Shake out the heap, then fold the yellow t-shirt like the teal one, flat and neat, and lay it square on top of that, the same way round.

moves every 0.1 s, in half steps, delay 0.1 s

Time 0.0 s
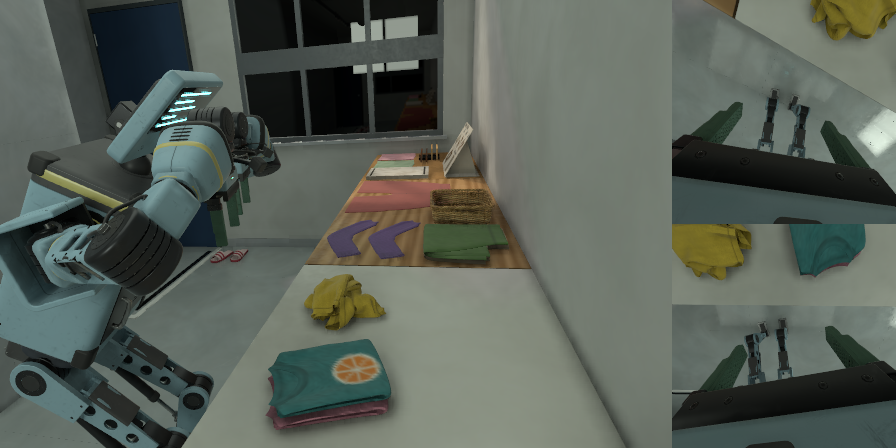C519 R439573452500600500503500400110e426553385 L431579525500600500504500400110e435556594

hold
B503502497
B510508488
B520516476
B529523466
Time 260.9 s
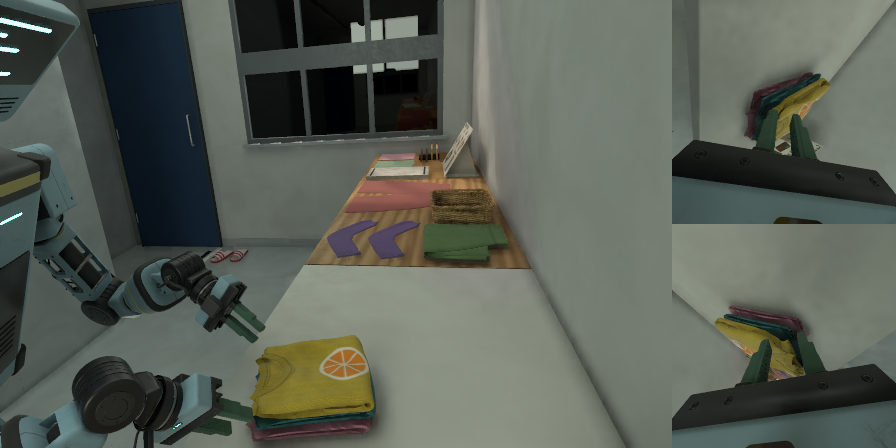C519 R452626381554570547418556509037e369625315 L451622436575553461561422511018e346623487

R495508491500518520500e507504529
R497508494502518520500e509504529
R498508498504518519500e515498510
R500510498504518517500e519494494
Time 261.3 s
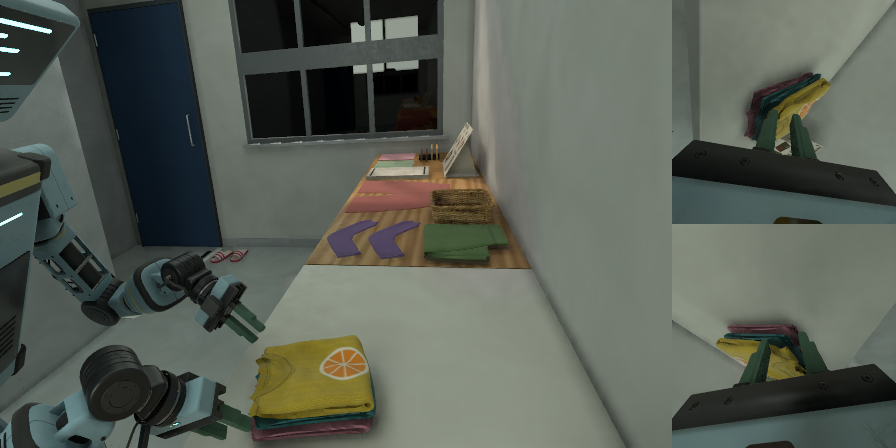C519 R451628380548578540412543521040e371626320 L451622436575553461561422511018e346623487

R500512496504518515500e520492486
R500512498506518517500e518492486
R500512498506518517500e518490486
R502514498506518515500e518490486
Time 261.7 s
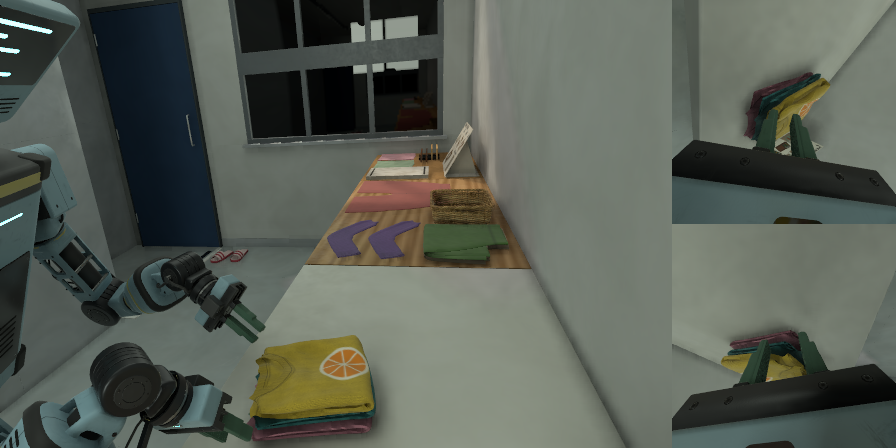C519 R451630379543582537412531535040e375624318 L451622436575553461561421511018e346623487

R502516498506518515500e518492486
R502514498506518515500e518490486
R502514500506518515500e518490488
R502514498504518517500e520490488
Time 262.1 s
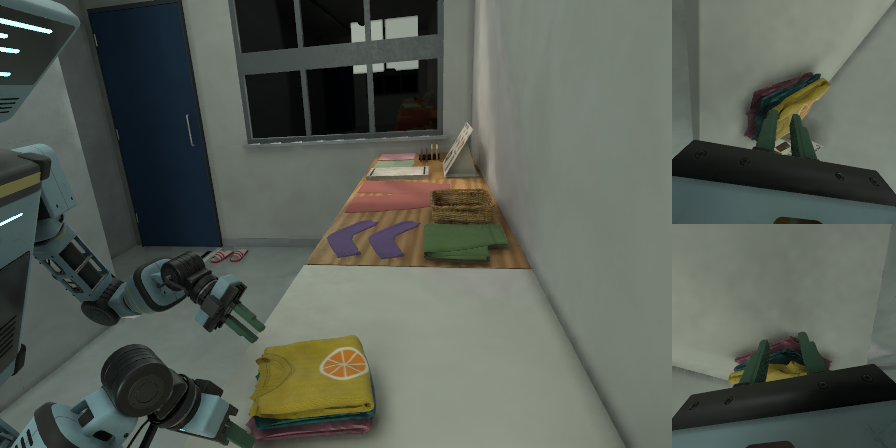C519 R452634379539585535415519549040e378622315 L451622436575553461561422511018e346623487

R502514500506518517500e520488488
R502512500506518515500e516488488
R502512500505512511500e509494495
R504510502503508506500
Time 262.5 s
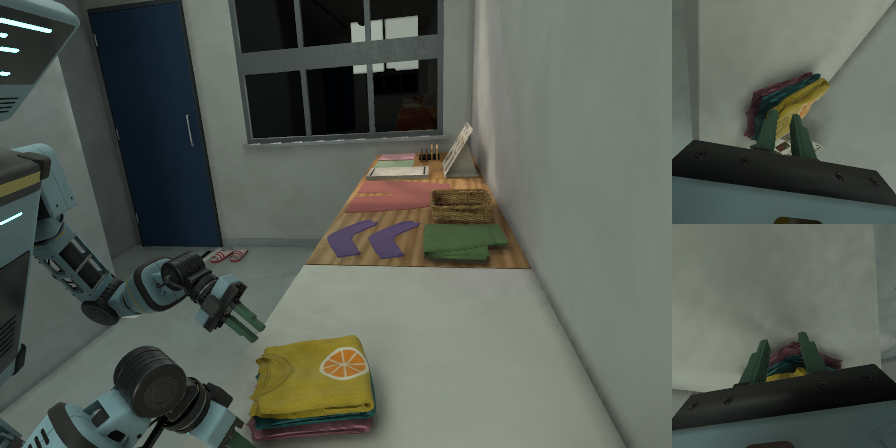C519 R452637379533588534421507560040e382620313 L451622436575553461561422511018e346623487

R503508504503506504500
R503508504503506504500
R505510507505506505500
R505510507503506504500
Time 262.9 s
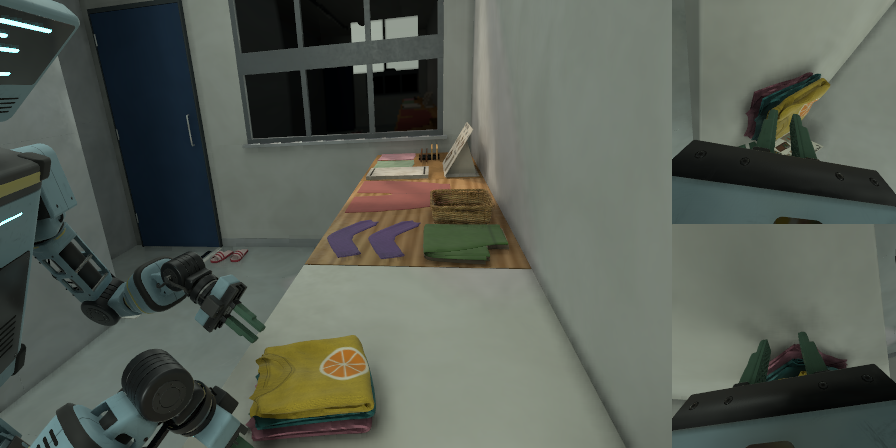C519 R453639380531589534423502564040e383620314 L451622436575553461561422511018e346623487

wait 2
R500500500
hold
R500500502502500500500
R501500506
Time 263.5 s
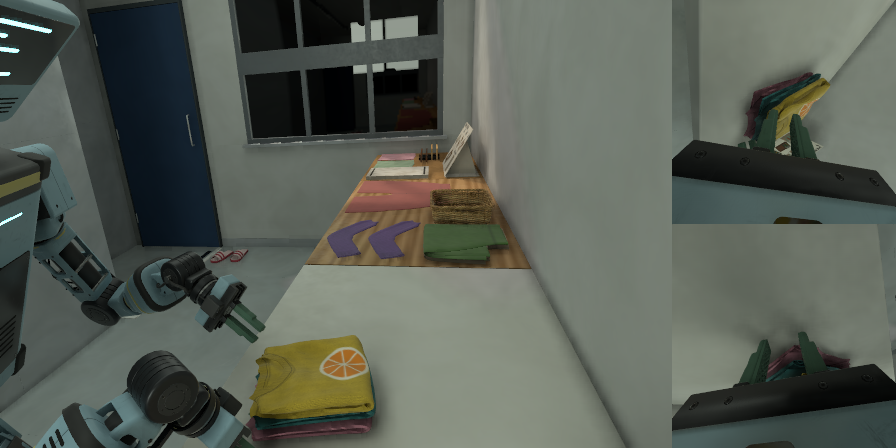C519 R454640380531589535425500566040e383620315 L451622436575553461561422511018e346623487

R501500508
R503500510
R503500510
R503500512
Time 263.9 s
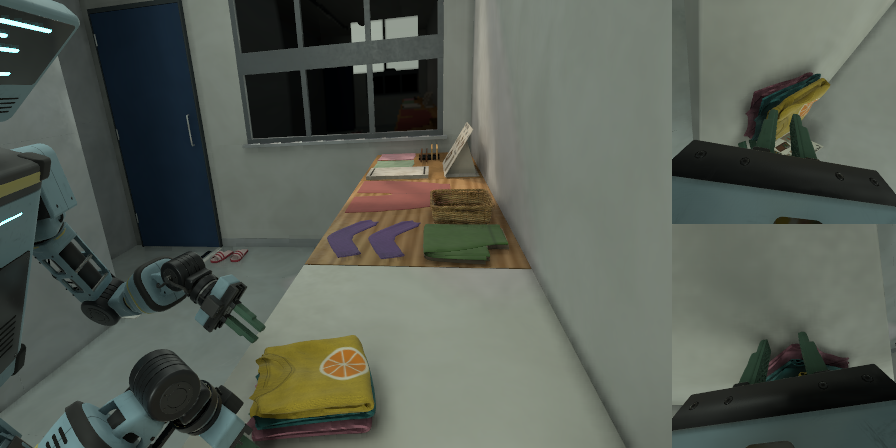C519 R454640382531588535425500566040e383620317 L451622436575553461561422511018e346623487

R503500512
R505498511
R505498509
R505500509
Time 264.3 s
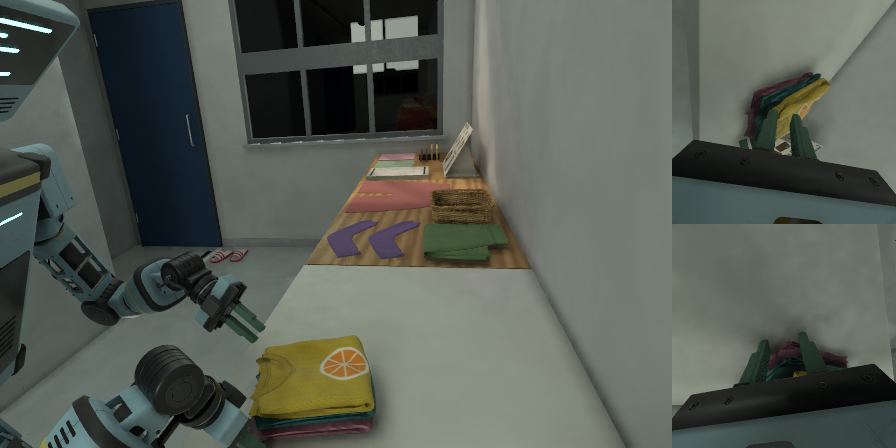C519 R455640385531588536425500566040e384620318 L451622436575553461561422511018e346623487

R505502509
R507502509500498498500
R507502509
R507502509500498500500
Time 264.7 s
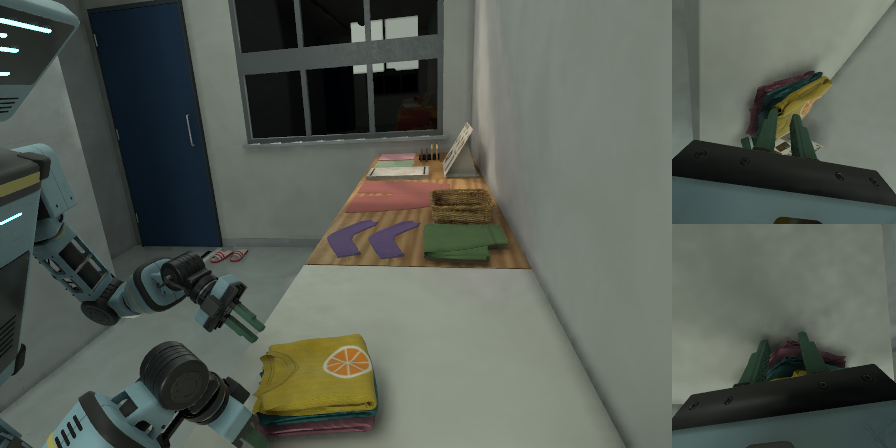C519 R456640386531588536424500565040e385620320 L451622436575553461561422511018e346623487

R507502509
R509502509500498500500
R509502509500498500500
R509500507500498500500
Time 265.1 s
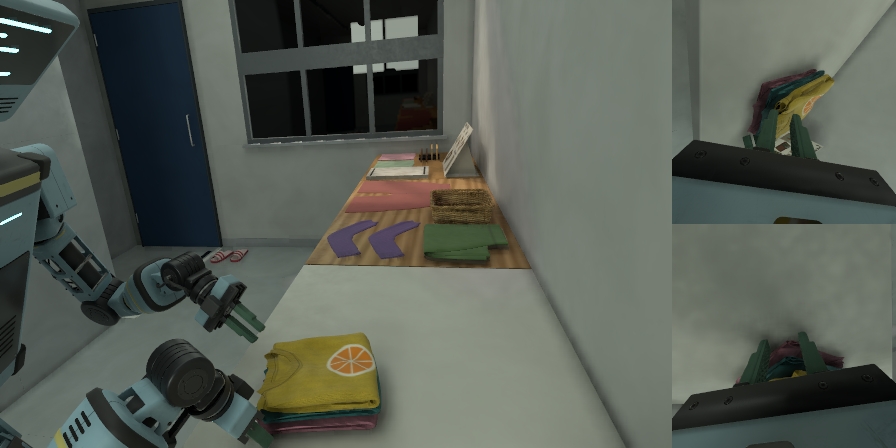C519 R457640388530588537423500564040e387619321 L451622436575553461561422511018e346623487

R509500505500498500500
R511500505
R509500505500498500500
R509500505
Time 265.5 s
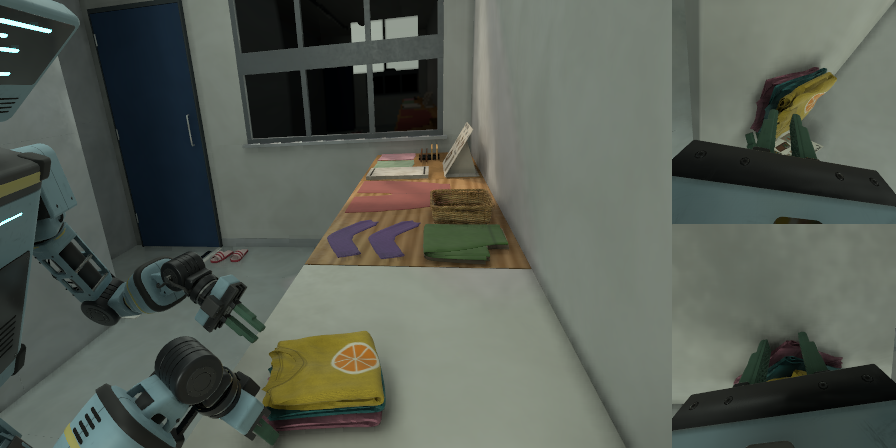C519 R459640390530588537422500563040e389618322 L451622436575553461561422511018e346623487

R512500503500498500500
R512500503
R508500501
R504500500
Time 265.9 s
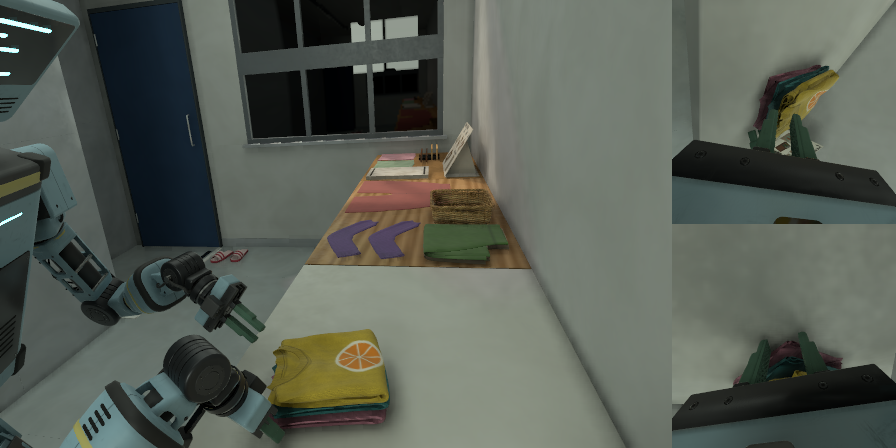C519 R461640390529588537421499562040e391617323 L451622436575553461561422511018e346623487

hold
hold
R497500496 L498498502500500502504
R493500491500500500504 L496496503500498504500
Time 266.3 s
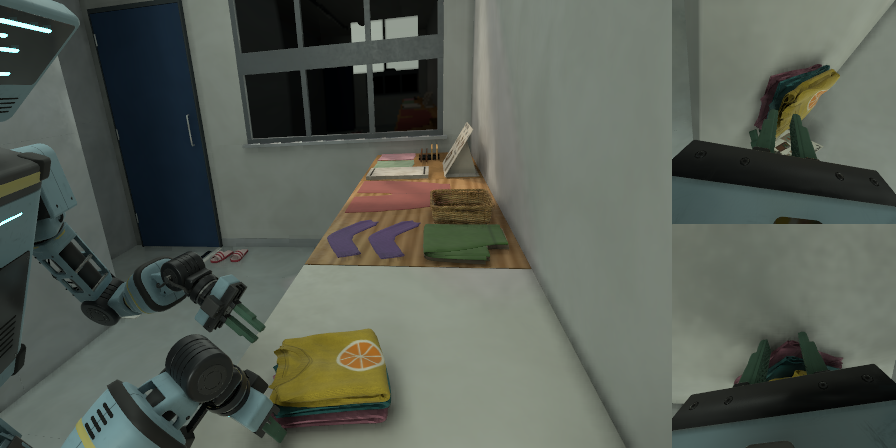C519 R462640390529588537421500562040e391617323 L451622436575553461561422511019e346623487

R489498489 L493492505499498506500
R489496489 L491492505499500506500
R490496487 L489490507499500506500
R490496487498498500511 L489490509497498506511
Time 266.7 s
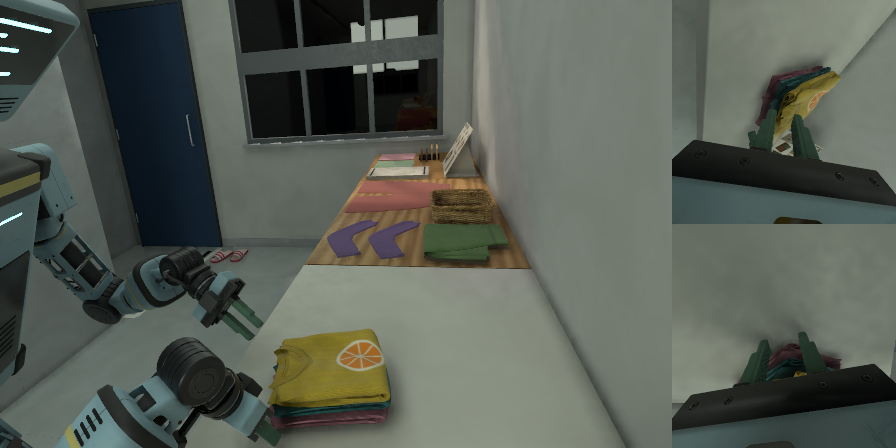C519 R460639388529588537421500562040e390618321 L449621437573556461564424511022e346622488

R488492484496496498500 L489488509497494510500
R486486484497496496514 L487488508499492512510
R486480482497494494500e492502487 L487484510498490514500
R488476482497494494509 L484482512496490514511
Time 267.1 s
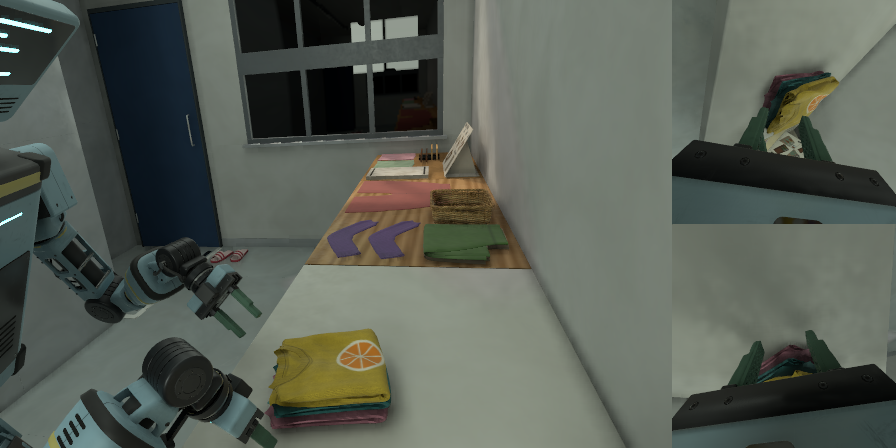C519 R457637384530588536420503560059e388618318 L447618439570561464569430516044e347622488

R488472482497494496500 L484480512496490514500
R486468480497494496509e508488471 L484480512498490514511
R486466480497494496500e510486469 L486480512498492514500
R488468480495494495505e509488475 L486482512498492514507
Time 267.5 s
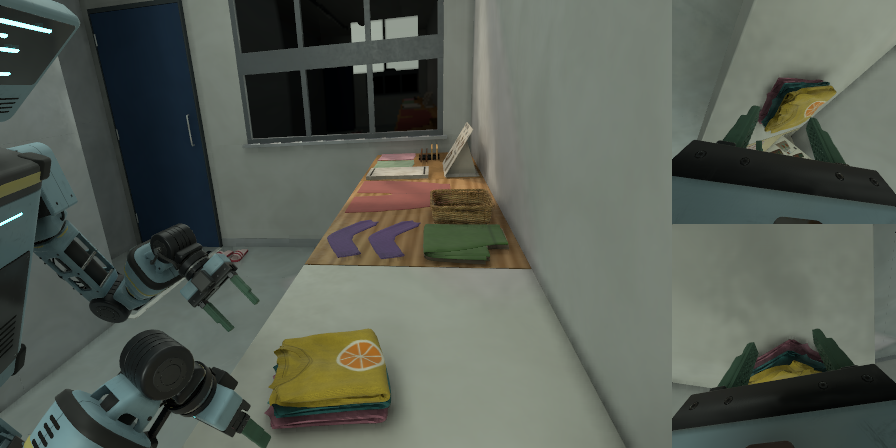C519 R454629380533588535417509555077e388616311 L443613442566568468575439524066e352621488

R488466480495494493500e512482469 L486482512497490512500
R490466483497494494506e515476460 L486484512497490512507
R490468483497492494500e514478465 L487484510497490510500
R490466483497492494505 L489484511497490510508e517490510
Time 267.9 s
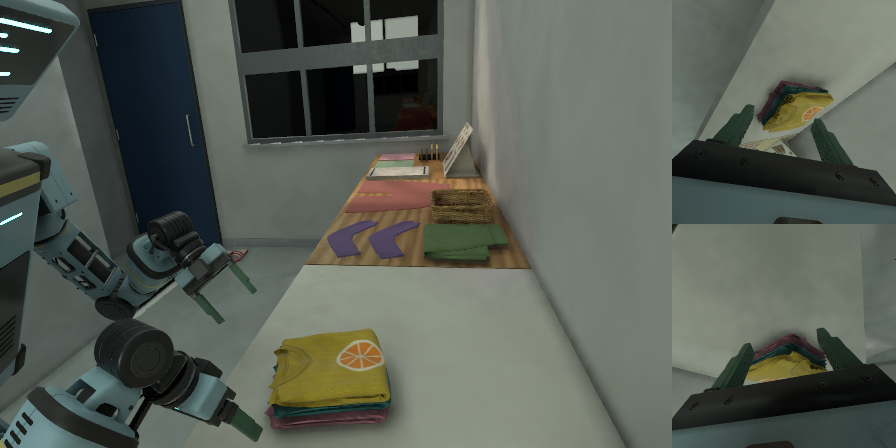C519 R452623376535587534416514552088e390613306 L440609444563572471578445530080e354621487

R490466483497492494500 L488484513497490512500e520486521
R492464483497492494506 L488484513497490510507e520484521
R492464483497492496500e515476474 L489486511499492510500e518486516
R492460483497492494506e520464464 L489484511497492512507e520484515
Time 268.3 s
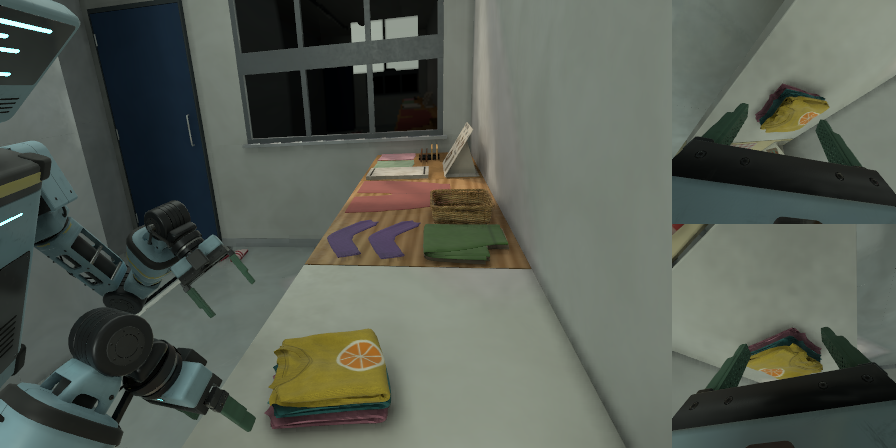C519 R449615372537586534413519546099e392610301 L437606447559576473579452538095e358618490

R492460481497494494500e518468470 L489486511497490512500e518484516
R492460483497494494505 L488486513497490510508e518484516
R492458483497492494500 L491486511497490510500e518484514
R494460485497492494500e515472478 L493488511497492510500e516484514
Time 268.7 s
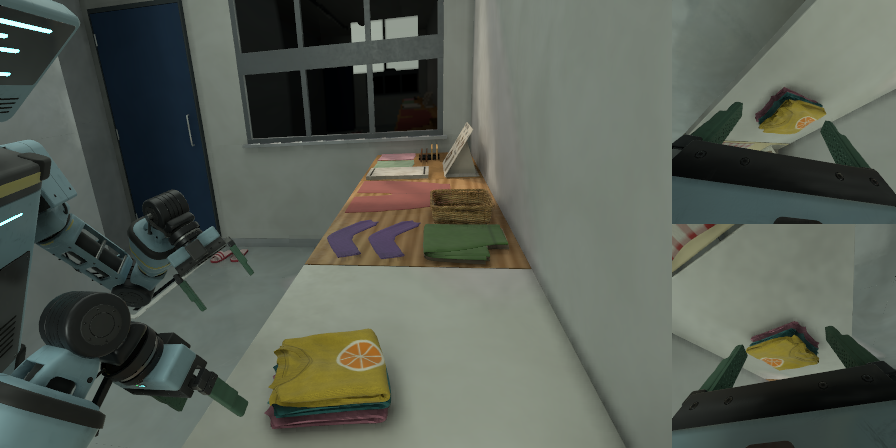C519 R448606368540585534412525540110e396604295 L435603449555580476580459545110e362615494

R497476490e512476481 L495494505499496506500
Re505490495 L498498502
hold
hold
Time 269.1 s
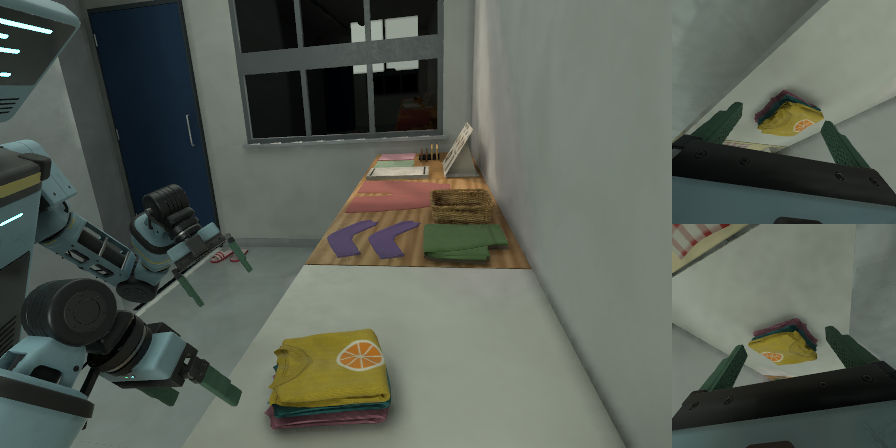C519 R447602367541585534412528538110e398600291 L434601451552582477580462547110e364613496

hold
hold
hold
hold
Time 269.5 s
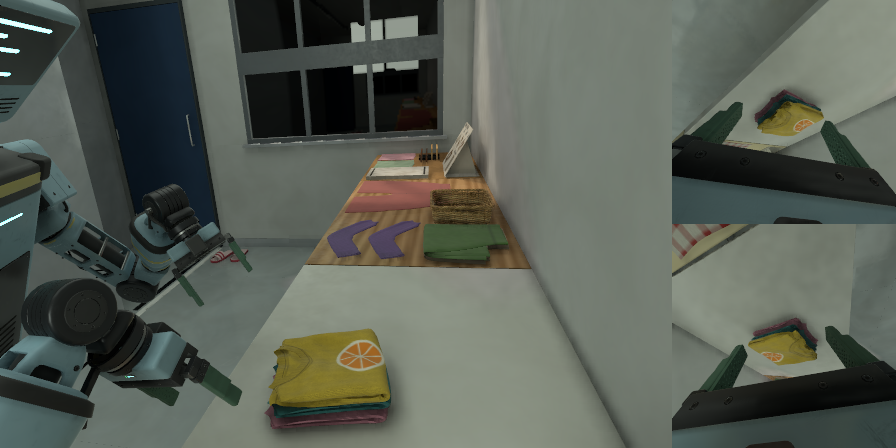C519 R447602367541585534412527538110e398600291 L434601451553582477580462547110e364613496

hold
hold
hold
hold
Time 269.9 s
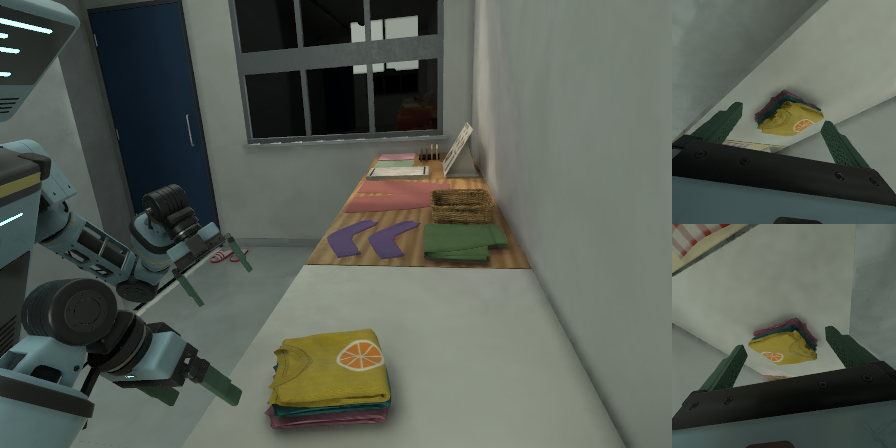C519 R447602367541585534412527538110e398600291 L434601451553582477580462547110e364613496

done
